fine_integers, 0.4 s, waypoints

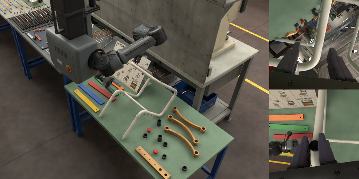R 471 -85 380, 5 17 -98, 10 -98 -16, 21. L 330 -13 138, 4 -98 -18, 67 -11 74, 56. Base. Camera -780 -1253 1593, 55 52 -66, 71 -71 3
47150,-8547,38005,-29731,-1355,-912,2079,32985,-1310,13774,16492,6673,-4938,5614,0,0,0

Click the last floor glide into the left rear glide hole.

46315,-8354,37082,-29690,-1419,-629,0,32647,-1172,13707,16491,6711,-5002,5614,-55,18,2
